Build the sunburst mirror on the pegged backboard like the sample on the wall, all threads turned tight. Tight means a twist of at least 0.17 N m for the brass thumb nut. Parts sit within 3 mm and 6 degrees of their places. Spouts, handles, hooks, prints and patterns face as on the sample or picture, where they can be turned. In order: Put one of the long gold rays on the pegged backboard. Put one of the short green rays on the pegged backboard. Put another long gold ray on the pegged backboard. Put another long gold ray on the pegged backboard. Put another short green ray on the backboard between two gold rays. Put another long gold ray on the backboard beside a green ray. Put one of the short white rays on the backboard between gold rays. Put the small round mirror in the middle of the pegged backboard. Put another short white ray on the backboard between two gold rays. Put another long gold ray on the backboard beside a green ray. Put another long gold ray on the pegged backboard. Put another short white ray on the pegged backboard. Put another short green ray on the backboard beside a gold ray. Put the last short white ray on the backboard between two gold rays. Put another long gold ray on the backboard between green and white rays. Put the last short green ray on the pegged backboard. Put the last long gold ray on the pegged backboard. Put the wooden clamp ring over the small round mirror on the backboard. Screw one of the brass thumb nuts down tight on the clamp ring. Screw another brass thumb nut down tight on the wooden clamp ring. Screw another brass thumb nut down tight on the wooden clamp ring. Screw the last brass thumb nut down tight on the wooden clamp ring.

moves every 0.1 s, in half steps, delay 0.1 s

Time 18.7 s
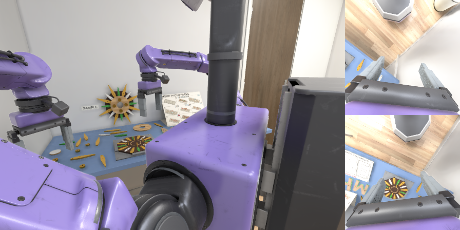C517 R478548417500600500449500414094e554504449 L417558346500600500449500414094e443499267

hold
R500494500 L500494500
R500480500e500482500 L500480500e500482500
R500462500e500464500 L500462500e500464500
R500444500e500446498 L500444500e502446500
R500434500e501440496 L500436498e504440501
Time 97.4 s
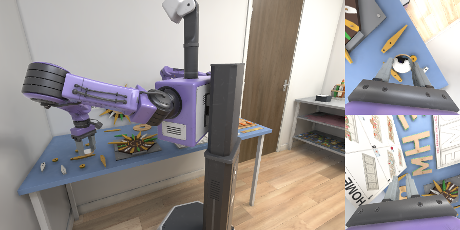C517 R497569556506600492519491402025e575529558 L402598430499600500460499408052e424508356

R618532533493550494500 L604502600500498500500e481466592
R622534524493552494500e592588441 L604504600500496498500e483468599
R622534522493552494500 L604504602e489470608
R623536520493552494500e590550422 L604502602502496498500e496474614
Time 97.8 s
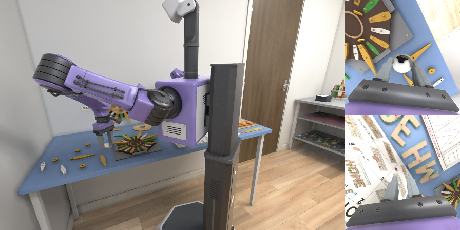C517 R514574560505599487494487401025e589544549 L417598444500600499462499408052e421503371

R623534520493552494500e589528416 L604502602e503476620
R623534520491552496500e586508411 L606502602502496500500e509482621
R622534522491552496500e578502409 L602506599e515488622
R622534522493550496500e570498409 L590516589500496498500e515498612
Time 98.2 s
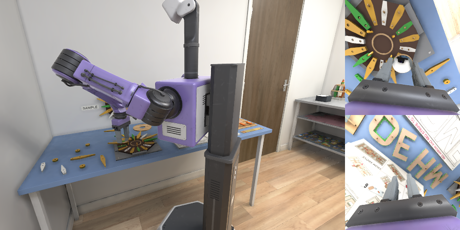C517 R534579563502598481466483407025e603548535 L434599460499600500464499407052e422499391

R620534522493550496500e558502411 L572530570e513510595
R618534521492550498500e551498413 L545540545e507518567
R618534521492550500500e541496419 L521540523e501520541
R618534521492550500500e534500426 L506530510e498516518
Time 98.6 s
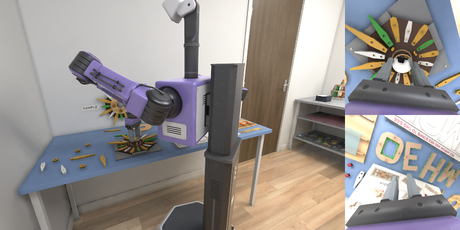C517 R555586567496597476439478424025e612548520 L443605470500600499465499406052e424501404

R618532521492552500500e526506432 L500518502502500500500
R617534525492552500500
R611532534491552502500e513500460
R589530558493550503500e503492497
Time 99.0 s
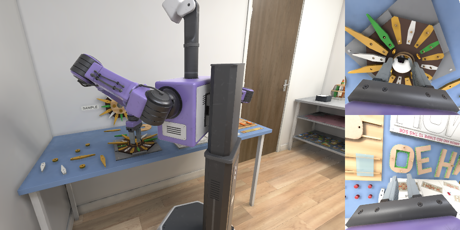C517 R572590570488596474422475443025e616549511 L443607470500600500465500406052e424502405

R561524582493550503500e490492535
R523514606495550503500e476494570
R491508621495548505500e462496592
R470502631495542503500e449492605
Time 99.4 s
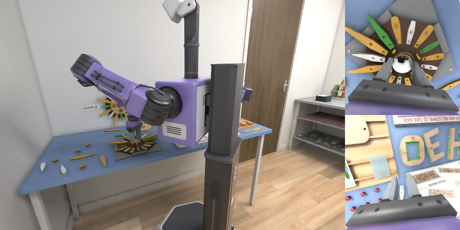C517 R579594585479594474410471468025e613548518 L443607470500600500465500407052e424502405

R460504630497532503500e440488611
R459520616
R462542592502510500500
R471554555
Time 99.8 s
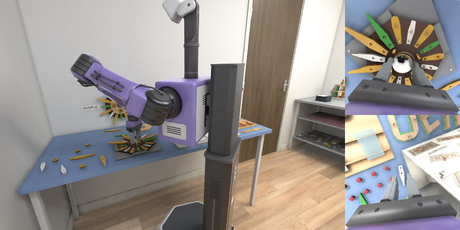C517 R574597604473593475407469481025e604546535 L443607470500600500465500406052e424502405

R480554526
R488538506
R494522499
hold
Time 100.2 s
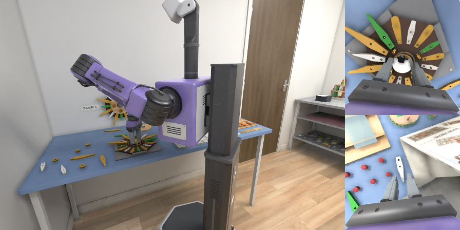C517 R571604607474594476407469482025e601547538 L443607470500600500465500406052e424502405

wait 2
R498500500
hold
R498504498 L500500498
R497514493 L499502496500502500500
R494524488 L497504493500504500500
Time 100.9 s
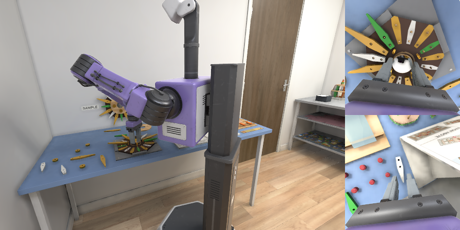C517 R571605607474594477407469482025e601548537 L443607470500600500464500407052e424502405

R493532486 L497506495
R491532488 L498508498
R492528492 L498510500
R495520495e499512496 L500510500
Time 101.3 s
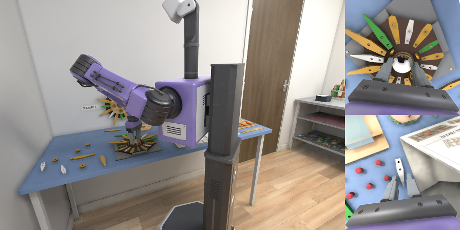C517 R570609605474594477407469482025e602549536 L443608469500600500463500407052e423503405

hold
R498504498
hold
hold
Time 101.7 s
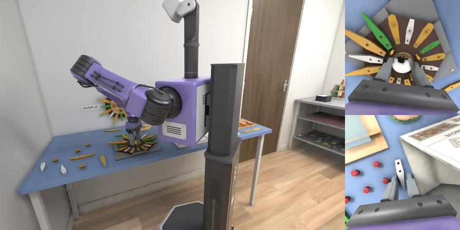C517 R570611605474594477407469482025e602550536 L443609469500600500463500407052e423503405

hold
R498502500500500500475
hold
hold
hold
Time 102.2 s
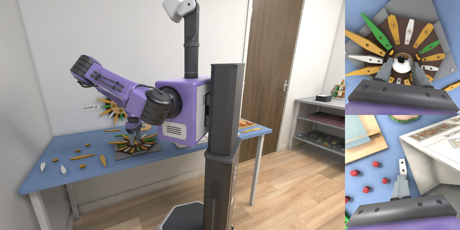C517 R569611605474594477407469481000e602550536 L443609469500600500463500407052e423503405

R503494503
R507478506
R510462510
R511450513
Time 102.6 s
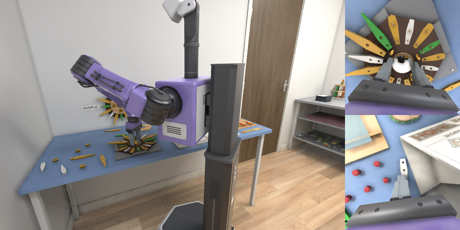C517 R570609605474594477407469482000e602549536 L443609469500600500463500407052e423503405

R512458511
R509474506
hold
R500496500
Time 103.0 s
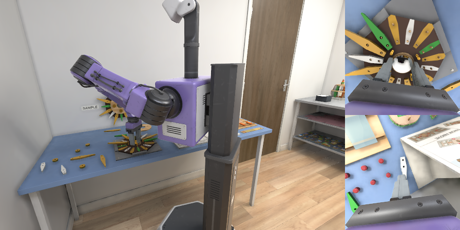C517 R572603607474594477407469482000e602547537 L443609469500600500463500407052e423503405

hold
hold
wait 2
R501504506508498492540 L500502500500500500510
R502508511516494483540 L500500500500500500508
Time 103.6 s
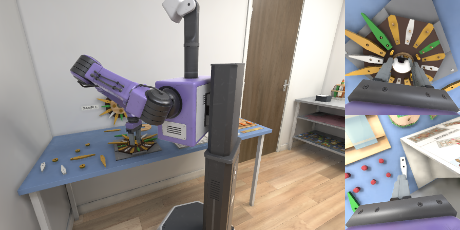C517 R572603607474594477406470481013e602547537 L443609469500600500463500407058e423503405

R501512515524490475540 L500486500
R501514515529490474528e509516486 L495468497500498500500
R501514515529490474500 L476450488500490500500
R503512515528490476500 L452442475500480500472e497476440
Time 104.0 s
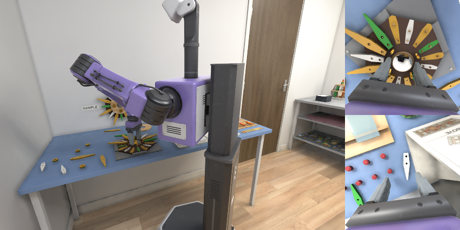C517 R572605609489599490405487473068e603549535 L442605469500600500464500407060e424501403

R502516511521492482500 L421456459500470500500e492484426
R499522506 L397474448500464500500e488496419
R498528502 L382492440500460500500e487506423
R498532500 L379498439500460500500e488510427
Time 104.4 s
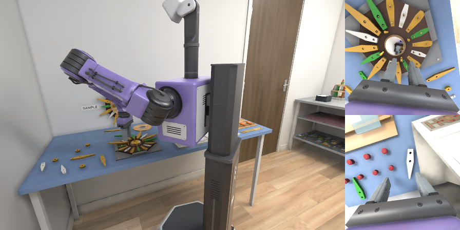C517 R572609611497600499405497469068e604551533 L428599462500600500481500402032e422499391

R498528500 L379500439500458500500e491514434
R500524498 L379500437498458500500e493514441
L377500437498458500500e494516447
R500508498500500500486 L375500436500458502500e494518454
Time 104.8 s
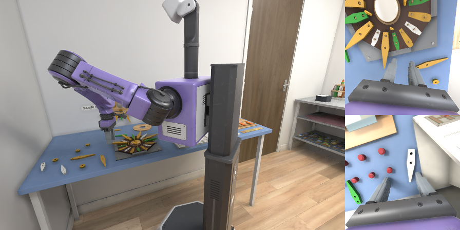C517 R572613611497600499405497469068e604551533 L406599451501600500508500400032e420502380

L377500437500460502500e494518462
R500502500500500500478 L379502439500460502500e495520470
L386510443500460500500e492524482
R500500502500500500488 L397520448500462500500e490526490
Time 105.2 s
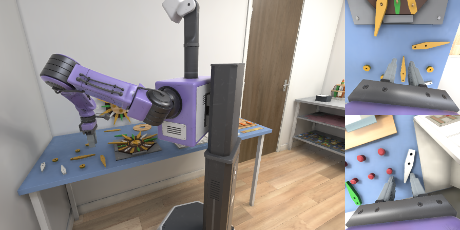C517 R572613610497600499405497469029e604552533 L386600441500600500530500405032e419505375

L428530463500474500500e490526500
R500500500500500500489 L461534481500486502500e490522506
R500500500 L487528493
L498518500
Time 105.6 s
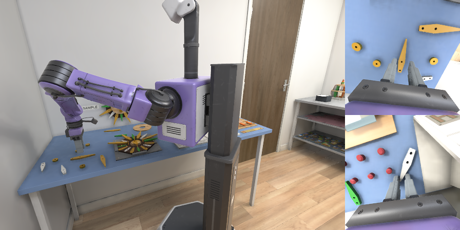C517 R572613611497600499405497469017e604552533 L379605437500600500539500408032e418509375

R500500500
hold
hold
R500500500500500500483
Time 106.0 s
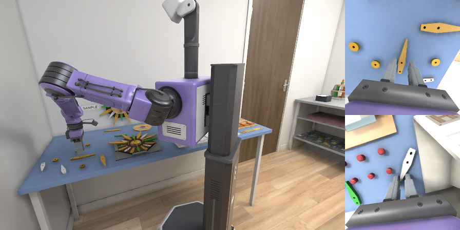C517 R572613611497600499405497469015e604551533 L379606437500600500538500408032e418509375

hold
L500500500
hold
R500498500
R502492500
R504482501
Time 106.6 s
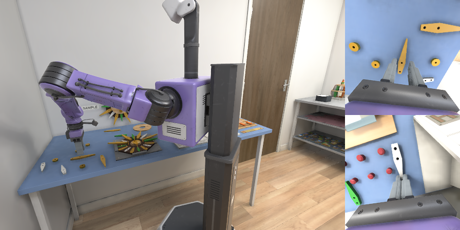C517 R572613611497600499405497469005e604551533 L379606437500600500538500408032e418509375

R506468501
R510458502
R509456504
R507464504
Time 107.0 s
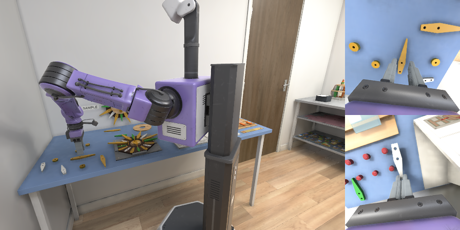C517 R573607611497600499405497469005e604550533 L379606437500600500538500408032e418509375

R503478503
hold
hold
hold
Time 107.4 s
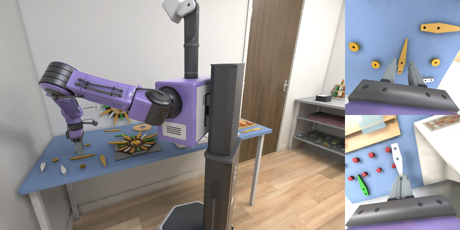C517 R574604611497600499405497469005e604549533 L379606437500600500538500408032e418509375

R503482503500498500500 L500510500
R509468506500496500500 L500520500
R529464509500492500500 L500532500
R549476501500488500500 L500536500
R558490460500486498500e527520455 L500534500
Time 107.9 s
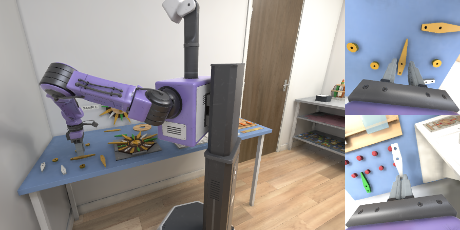C517 R576600612497600499406497467005e604548533 L379609437500600500538500408032e417511376

R551498413500486498500 L500526500
R527500375500486498500 L500516500
R497498360500484500500 L500508498500500500468
R454498370498484500500e538506408
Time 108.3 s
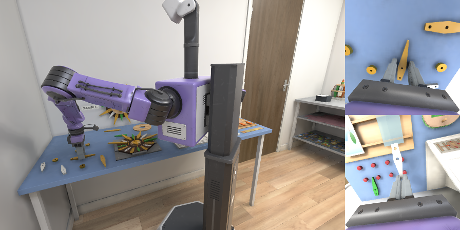C517 R583600600498600500409498459005e612552518 L379613437500600500538500408031e416512378

R417500387498484500500e522500439 L500498500
R389500403498484500500e511496472 L500484500
R377500412498484502500e506488493 L498466500
R372500415498484502500e499486512 L498452500
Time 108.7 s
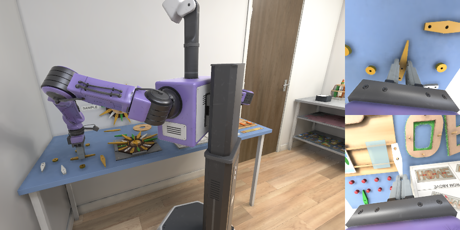C517 R568599580499600500413499450005e615551510 L379611437500600500538500408021e417511377

R371500417498484502500e496484526 L500448500
R369502417498484500500e491486539 L502462500
R371502419500484500500
R369500419500484500500 L500494500
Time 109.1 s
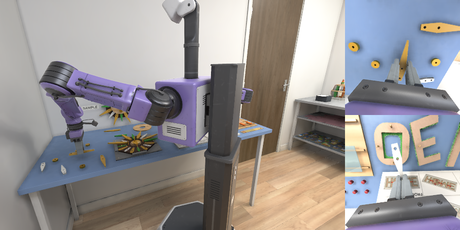C517 R550599569499600499417499444005e614549516 L379605437500600500538500408021e418508375

R369500419500484502500
R369500417498484502500
R371500417498484502500
R371500417498484502500
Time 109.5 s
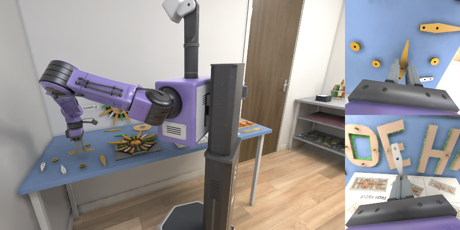C517 R530599556499600499423499437005e608544530 L379604437500600500538500408021e418508375

R371500417500484502500
R371500417500484500500
R371500417500484500500
R371500417500484500500
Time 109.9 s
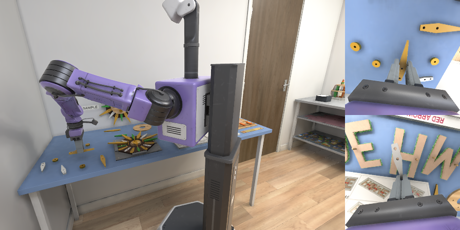C517 R507599542500600499429499429005e590538549 L379604437500600500538500408021e418508375

R371500417500484502500
R371500417500484502500
R371500417500484502500
R371500417500484502500
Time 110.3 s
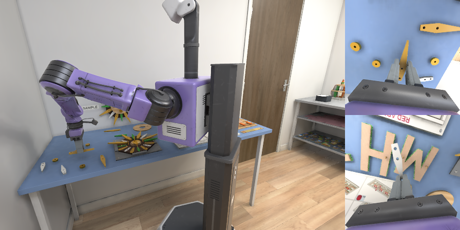C517 R486599529500600500436500423005e562531561 L379604437500600500538500408021e418508375

R369500417500484502500
R369500417500484502500
R369500417500484502500e332478472
R371500417500484502500e345488460
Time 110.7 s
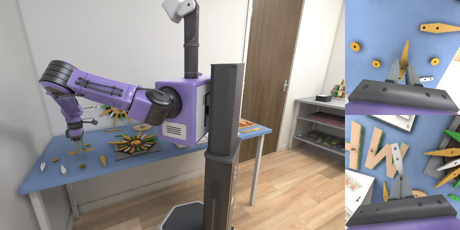C517 R468600518500600500442500418005e533525561 L379604437500600500538500408021e418508375

R371498419500484502500e352498447
R371498417500484502500e361502437
R369500417500484502500e365510426
R369500417500484502500e375512418
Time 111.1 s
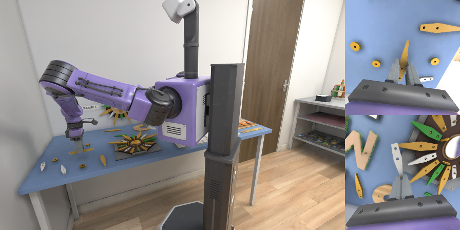C517 R447599505500600500450500413005e510525552 L379604437500600500538500408021e418508375

R369500417500484502500e385514410
R371500417500484502500e390520399
R373502419500484502500e400522391
R382510424500486502500e413532390
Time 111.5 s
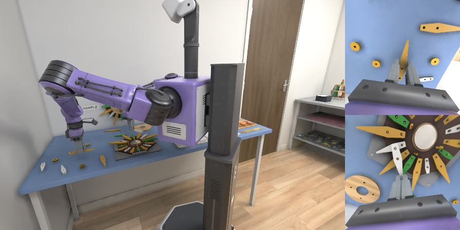C517 R427599492501600500458500409005e492527537 L379604437500600500538500408021e418508375

R400522436500486502500e429538398
R432532456
R462536477
R486530491
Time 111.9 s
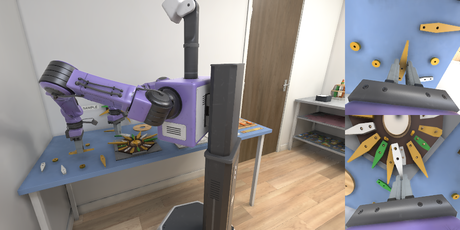C517 R411603483501600500464500407005e483533523 L379605437500600500538500408021e418508375

R497518497
R500508498
hold
R500502500
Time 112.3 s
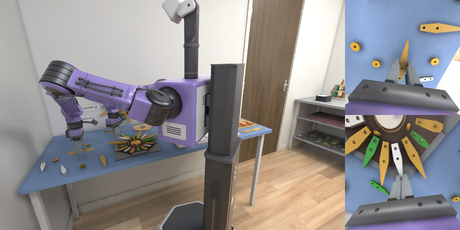C517 R411606482500600500464500407005e482534522 L379604437500600500538500408021e418508375

hold
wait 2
R504500499500502500500
R506504499500504500500
R506508499
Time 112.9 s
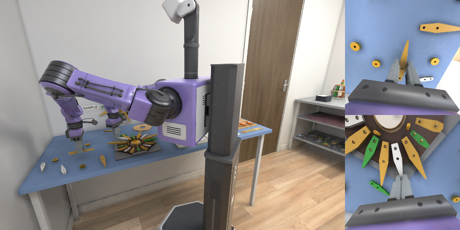C517 R411606482500600500464500407005e482534523 L379604437500600500538500408021e418508375

R504512501
R502514500
R500516500
R500512500
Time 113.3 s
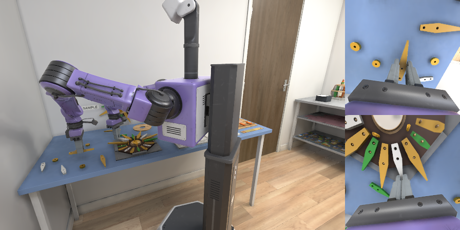C517 R411608482500600500463500407005e482535523 L379604437500600500538500408021e418508375

hold
hold
hold
R500500500500500500510 L502484500500502500500
R500498500500500500506 L509470504500504500500
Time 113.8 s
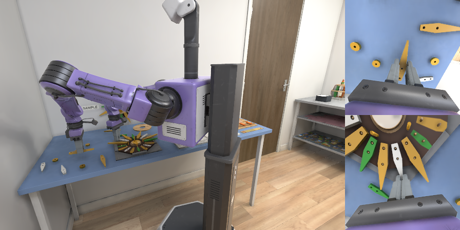C517 R411609482500600500463500407005e482535522 L379604437500600500538500408021e418508375

R500484500 L538466515500508500500e509480490
R505466503e504484509 L574474527500510500500
R519446523502506500500e516468530 L606486537500512500500
R538440548502510498500e533460555 L624494543500514500500
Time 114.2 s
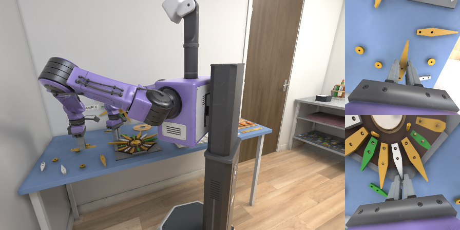C517 R412605482500600500462500407011e483533524 L388600441499600500534500406021e420504374

R560454577504516499500e551462580 L631498547500514500500
R578474598505518497519e571468594 L633500547500514498500
R587490610505522497500e580474596 L631498547500514498500
R593498614503522497500e588476592 L631500547500516498500
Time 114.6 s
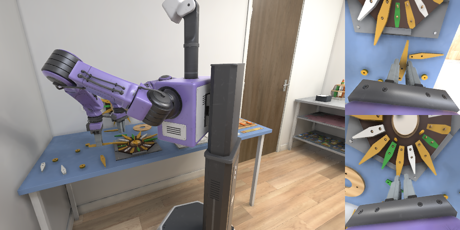C517 R421599494500600502455502411030e493527537 L406599447499600500527500404021e422499379

R593500614503522497500e593480585 L631500547500516500500
R595502614503522497500e597488578 L631500547500516500500
R594500616505520495500e601494570 L631500547500514498500
R594502616505522495500e606496563 L631500547500514498500
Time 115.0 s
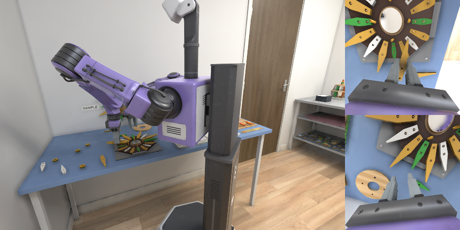C517 R437599514502600504443504418030e508525551 L430599456499600500518500402021e425494389

R592500616505520495500e608498556 L631500547500514498500
R592500616503522495500e610500548 L631500545500516498500
R594500616503522495500e612504540 L631500547500516498500
R592502616503522495500 L629502544500514498500
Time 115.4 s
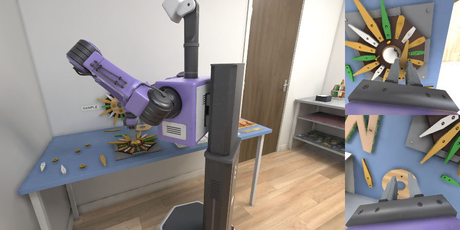C517 R450599531504600505435507424030e526525559 L449599462499600500510500401021e430491402

R590508609503520497500 L614512541500512500500
R582518599503518497500 L593524532500512500500
R560528571503514497500 L559534522e521516560
R534536541 L530536511
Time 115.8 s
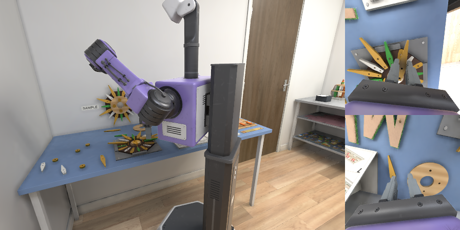C517 R465601548506600506428509432030e542526562 L467602469499600500503500400021e437491416

R513532515 L509528504
L500516500
R500508500 L498508500
hold
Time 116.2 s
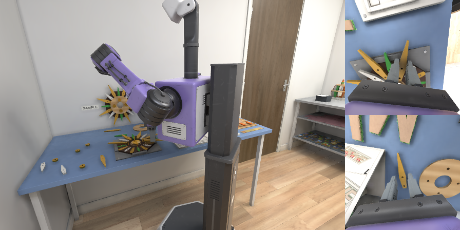C517 R467605551508599507426510434030e542527563 L469606469500600500502500400021e437493419

hold
R500502500
hold
hold
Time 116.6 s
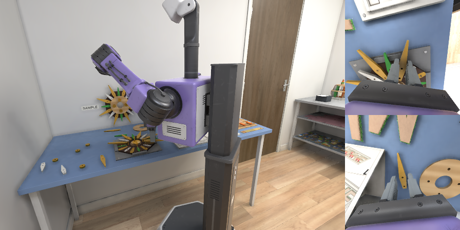C517 R467606551508599507426510434030e542527563 L469606469500600500502500400021e437493419

hold
R502508500 L500502498
R504518501 L500506498
R506530501500502500500e502514500 L500510498
R506536501e498520502 L502512500
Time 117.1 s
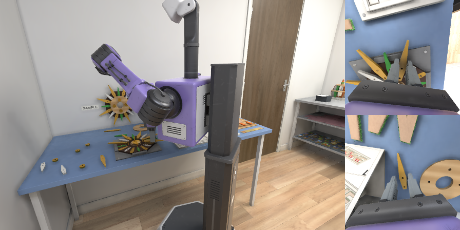C517 R468607552508599507426510434030e542528563 L469607469500600500502500400021e437493419

R503534503 L502512500
R502524502 L500512500
R502516500 L500512500
hold
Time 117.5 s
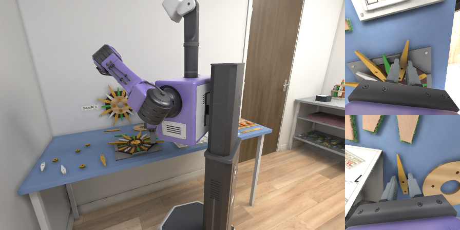C517 R468613552508599507425510434030e542531563 L469609469500600500502500400021e437494421

hold
R500502500
hold
R500502500500500500470
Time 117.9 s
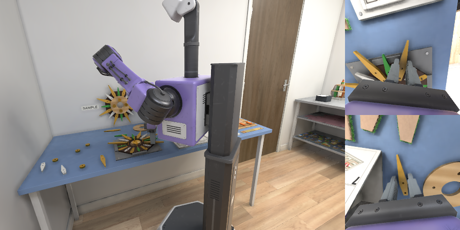C517 R468613552508599507425510434030e542531563 L469609469499600500502500400021e437494421

hold
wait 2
R500492500
R498476500
R497460497
